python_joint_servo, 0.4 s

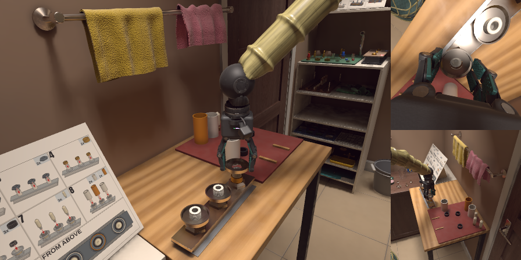R joints 147 3 26 105 -22 -47 104, 692 -19 931, 0 0 -100, 93 38 0, 66. Torso joints 499. Camera 444 556 1315, 50 -76 -41, -85 -53 -6
arm.servo_j([2.561, 0.048, 0.456, 1.840, -0.388, -0.827, 1.819])
arm.gripper.move(0.066)
torso.move(0.499)

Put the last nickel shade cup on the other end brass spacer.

arm.servo_j([2.558, 0.047, 0.454, 1.840, -0.389, -0.822, 1.819])
arm.gripper.move(0.055)
